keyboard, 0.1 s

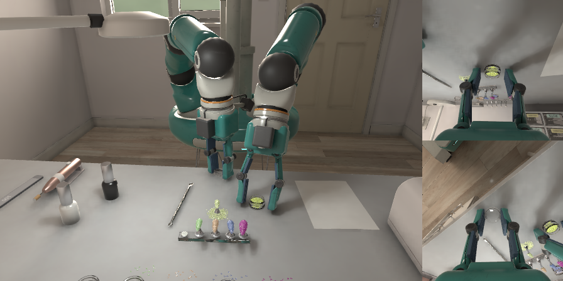R 15 312 552, 4 100 2, 74 -2 -68, 29. L 79 313 440, -18 88 -43, 92 0 -39, 44. Camera 331, -1 41 91, 100 2 0

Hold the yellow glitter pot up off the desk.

R> z13 L> x25
